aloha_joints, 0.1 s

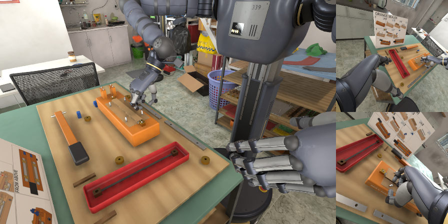R joints 94 40 -118 123 38 -69 100, 486 -125 100, 0 -1 -100, 100 1 0, 14, tips 17 26 106, 17 68 108, 7 44 74, -10 40 66, -21 39 59. L joints 34 50 -7 87 102 -89 20, 517 298 256, -36 -74 -57, -93 31 18, 96, tips 15 12 123, 21 -106 124, 4 -106 125, -13 -107 122, -28 -104 102. Torso joints 729. Base. Camera 766 371 441, -51 -67 -54, -78 63 -3
[0.601, 0.875, -0.118, 1.511, 1.772, -1.557, 0.354, 1.00, 0.015, 0.012, 0.123, 0.021, -0.106, 0.124, 0.004, -0.106, 0.125, -0.013, -0.107, 0.122, -0.028, -0.104, 0.102, 1.638, 0.691, -2.056, 2.146, 0.662, -1.206, 1.744, 0.15, 0.017, 0.026, 0.106, 0.017, 0.068, 0.108, 0.007, 0.044, 0.074, -0.010, 0.040, 0.066, -0.021, 0.039, 0.059, 0.729, 0.000, 0.000, 0.000]

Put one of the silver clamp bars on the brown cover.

[0.597, 0.874, -0.117, 1.510, 1.771, -1.555, 0.351, 1.00, 0.015, 0.012, 0.123, 0.021, -0.106, 0.124, 0.004, -0.106, 0.125, -0.013, -0.107, 0.122, -0.028, -0.104, 0.102, 1.589, 0.547, -2.023, 2.174, 0.658, -1.339, 1.868, 0.15, 0.017, 0.026, 0.106, 0.017, 0.067, 0.108, 0.007, 0.043, 0.074, -0.010, 0.040, 0.065, -0.021, 0.039, 0.059, 0.730, 0.000, 0.000, 0.000]
